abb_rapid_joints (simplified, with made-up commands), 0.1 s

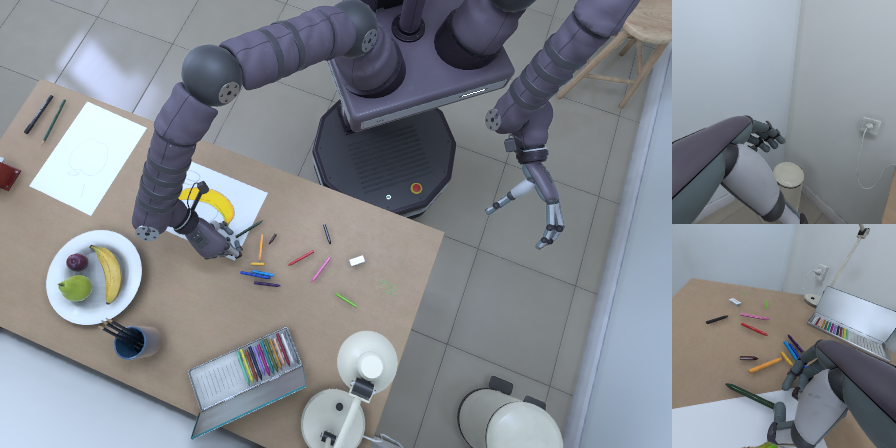R joints 59 42 -8 77 41 62 -99, 339 -608 21, -11 32 -94, 96 27 -2, 6, tips 16 26 122, 16 59 123, 7 35 80, -9 32 70, -22 32 63. L joints -30 36 -9 139 21 -60 29, 558 41 180, 52 -54 -67, -84 -46 -28, 114, tips 15 24 137, 21 -109 141, 4 -109 141, -13 -110 136, -28 -111 118. Torso joints 522. Camera 653 -418 1102, -24 7 -97, 31 95 -1
T_ROB_R: MoveAbsJ [59.4,41.6,-7.6,77.3,40.9,62.3,-99.0], v10, fine, tool0;
T_ROB_R: g_MoveTo 6.3;
T_ROB_R: Set_thumb [15.9,25.7,121.9];
T_ROB_R: Set_index [16.0,58.7,123.1];
T_ROB_R: Set_middle [6.7,35.2,79.7];
T_ROB_R: Set_ring [-9.0,32.3,70.3];
T_ROB_R: Set_little [-22.1,31.9,63.0];
T_ROB_L: MoveAbsJ [-30.0,35.7,-8.6,139.0,20.8,-60.1,29.2], v10, fine, tool0;
T_ROB_L: g_MoveTo 114.2;
T_ROB_L: Set_thumb [15.0,24.4,137.4];
T_ROB_L: Set_index [21.1,-109.3,140.6];
T_ROB_L: Set_middle [4.0,-109.3,140.5];
T_ROB_L: Set_ring [-12.6,-110.0,135.9];
T_ROB_L: Set_little [-28.0,-111.1,118.1];
Set_torso [522.0];

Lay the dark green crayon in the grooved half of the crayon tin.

T_ROB_R: MoveAbsJ [59.4,41.2,-7.6,78.4,41.1,61.7,-99.5], v50, fine, tool0;
T_ROB_R: g_MoveTo 6.4;
T_ROB_R: Set_thumb [16.0,24.7,121.6];
T_ROB_R: Set_index [15.8,58.8,123.1];
T_ROB_R: Set_middle [6.5,35.7,79.7];
T_ROB_R: Set_ring [-9.0,32.3,70.4];
T_ROB_R: Set_little [-22.8,31.4,62.7];
